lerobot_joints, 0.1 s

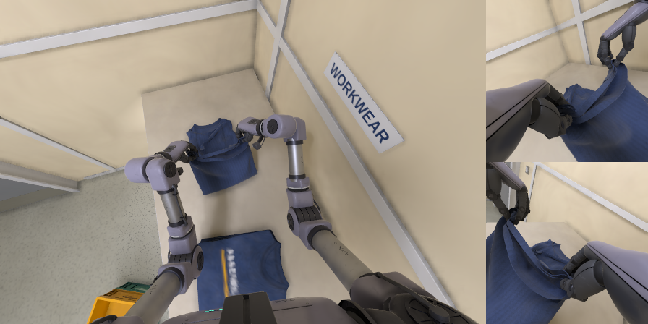R joints 24 -3 91 -152 85 150, 553 -45 188, -3 17 -98, 79 61 8, 2, tips 16 43 122, 21 59 126, 5 61 125, -11 55 122, -30 54 109. L joints 9 -6 121 16 -91 -3, 494 164 188, 2 -29 -96, -97 22 -9, 0, tips 15 -48 120, 22 -61 126, 5 -60 124, -11 -54 122, -30 -55 110. Torso joints 595. Base. Camera 215 -7 802, 36 -4 -93, -11 -99 0
{"right_j1.pos": 24.3, "right_j2.pos": -2.5, "right_j3.pos": 91.1, "right_j4.pos": -152.0, "right_j5.pos": 84.9, "right_j6.pos": 150.4, "right_grip.pos": 2, "right_thumb_x.pos": 15.6, "right_thumb_y.pos": 43.4, "right_thumb_z.pos": 122.2, "right_index_x.pos": 21.4, "right_index_y.pos": 58.6, "right_index_z.pos": 126.0, "right_middle_x.pos": 5.0, "right_middle_y.pos": 61.3, "right_middle_z.pos": 124.7, "right_ring_x.pos": -11.5, "right_ring_y.pos": 55.0, "right_ring_z.pos": 122.1, "right_little_x.pos": -29.5, "right_little_y.pos": 54.1, "right_little_z.pos": 109.3, "left_j1.pos": 9.4, "left_j2.pos": -6.2, "left_j3.pos": 121.1, "left_j4.pos": 16.1, "left_j5.pos": -91.3, "left_j6.pos": -3.2, "left_grip.pos": 0, "left_thumb_x.pos": 14.8, "left_thumb_y.pos": -48.0, "left_thumb_z.pos": 120.1, "left_index_x.pos": 21.7, "left_index_y.pos": -61.3, "left_index_z.pos": 125.9, "left_middle_x.pos": 5.0, "left_middle_y.pos": -60.3, "left_middle_z.pos": 124.2, "left_ring_x.pos": -11.4, "left_ring_y.pos": -54.2, "left_ring_z.pos": 122.1, "left_little_x.pos": -29.7, "left_little_y.pos": -55.0, "left_little_z.pos": 109.6, "t1.pos": 594.6, "forward.pos": 0.0, "left.pos": 0.0, "turn_left.pos": 0.0}

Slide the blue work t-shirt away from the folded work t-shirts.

{"right_j1.pos": 24.3, "right_j2.pos": -2.5, "right_j3.pos": 91.2, "right_j4.pos": -152.0, "right_j5.pos": 85.0, "right_j6.pos": 150.4, "right_grip.pos": 0, "right_thumb_x.pos": 21.5, "right_thumb_y.pos": 78.9, "right_thumb_z.pos": 99.8, "right_index_x.pos": 19.4, "right_index_y.pos": 31.4, "right_index_z.pos": 112.9, "right_middle_x.pos": 5.0, "right_middle_y.pos": 49.8, "right_middle_z.pos": 119.4, "right_ring_x.pos": -11.5, "right_ring_y.pos": 53.1, "right_ring_z.pos": 121.3, "right_little_x.pos": -29.8, "right_little_y.pos": 54.4, "right_little_z.pos": 109.3, "left_j1.pos": 9.4, "left_j2.pos": -6.3, "left_j3.pos": 121.2, "left_j4.pos": 16.0, "left_j5.pos": -91.4, "left_j6.pos": -3.2, "left_grip.pos": 0, "left_thumb_x.pos": 21.0, "left_thumb_y.pos": -78.0, "left_thumb_z.pos": 100.5, "left_index_x.pos": 19.7, "left_index_y.pos": -33.6, "left_index_z.pos": 113.0, "left_middle_x.pos": 5.0, "left_middle_y.pos": -50.8, "left_middle_z.pos": 119.9, "left_ring_x.pos": -11.5, "left_ring_y.pos": -54.0, "left_ring_z.pos": 122.1, "left_little_x.pos": -30.0, "left_little_y.pos": -55.4, "left_little_z.pos": 109.6, "t1.pos": 594.7, "forward.pos": 51.4, "left.pos": 13.6, "turn_left.pos": 0.1}
